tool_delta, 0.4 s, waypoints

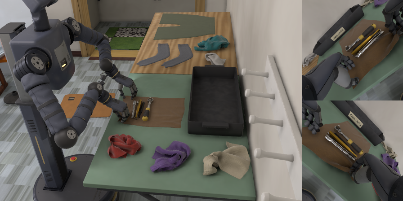R -216 1004 1362, 1 100 1, 100 -1 2, 0, tips 16 48 120, 17 61 125, 4 57 124, -13 54 122, -28 56 109. L -193 1002 1563, 5 100 -2, -97 5 26, 34, tips 15 -22 124, 21 -71 126, 4 -71 125, -13 -69 122, -28 -71 109. Base. Camera 1019, -3 55 83, 100 6 0

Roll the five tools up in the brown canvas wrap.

R499500503501500500500t504524487i503478492m501491496r500500500l500500500 L500498503500500500487t501490498i500506498m500504499r500504500l500505500 B500500500
